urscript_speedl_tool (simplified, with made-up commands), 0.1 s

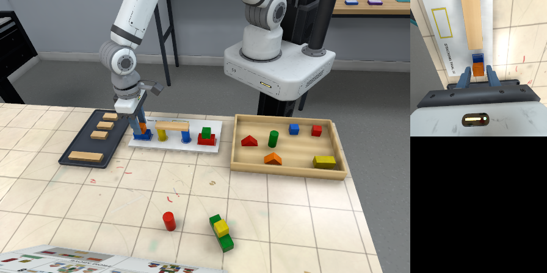R -221 505 561, 0 100 1, -15 1 -99, 36. Base. Camera 566, -3 71 71, 100 4 0

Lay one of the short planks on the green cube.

speedl(in_tool([-0.037, 0.009, -0.132, 0.00, 0.00, 0.00]), a=5)
rq_move(172)
set_base([0.000, 0.000, 0.00])
